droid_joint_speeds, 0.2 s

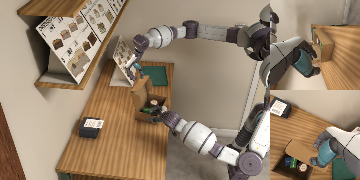R joints 91 35 -81 80 72 -89 64, 776 -162 1105, -39 13 -91, 86 -31 -41, 40, tips 21 28 153, 30 88 154, 6 88 154. L joints 32 38 -32 104 -95 47 69, 681 82 974, 77 -36 -52, 40 92 -4, 36, tips 22 -29 153, 30 -86 154, 6 -86 154. Torso joints 563. Base. Camera 699 1495 2149, 5 -82 -57, -100 -5 0

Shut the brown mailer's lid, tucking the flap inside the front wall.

[-0.01, -0.02, 0.00, -0.07, -0.01, 0.03, -0.04, 0.67, 0.000, 0.000, 0.000, 0.000, 0.000, 0.000, 0.000, 0.000, 0.000, 0.00, 0.00, 0.00, 0.00, 0.00, 0.00, 0.00, 0.69, 0.000, 0.000, 0.000, 0.000, 0.000, 0.000, 0.000, 0.000, 0.000, 0.000, 0.000, 0.000, 0.00]
